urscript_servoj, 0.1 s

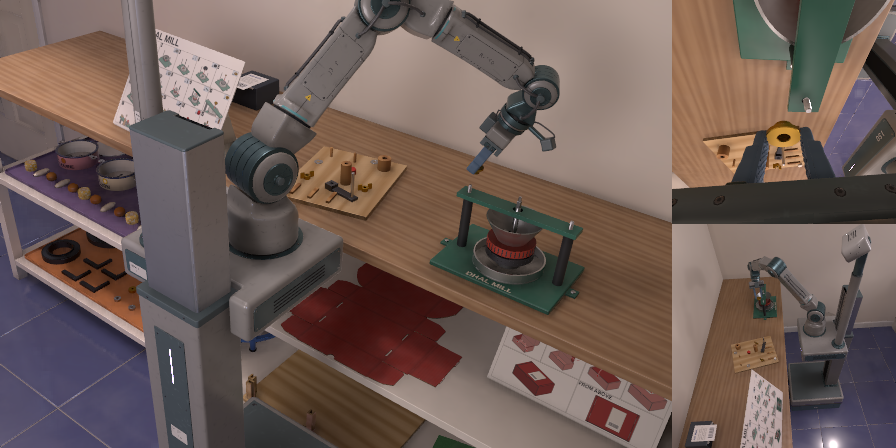R joints 16 38 -39 90 35 88 17, 453 -270 205, -7 46 -89, -99 -15 1, 32. Torso joints 591. Base. Camera -876 -844 929, 69 49 -53, 60 -80 4
servoj([0.2774, 0.6712, -0.6872, 1.5660, 0.6165, 1.5340, 0.3011])
rq_move(180)
set_torso([0.591])
set_base([0.000, 0.000, 0.0000])

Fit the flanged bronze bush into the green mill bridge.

servoj([0.3853, 0.7140, -0.6862, 1.4277, 0.5931, 1.6323, 0.2610])
rq_move(254)
set_base([0.000, 0.000, 0.0002])
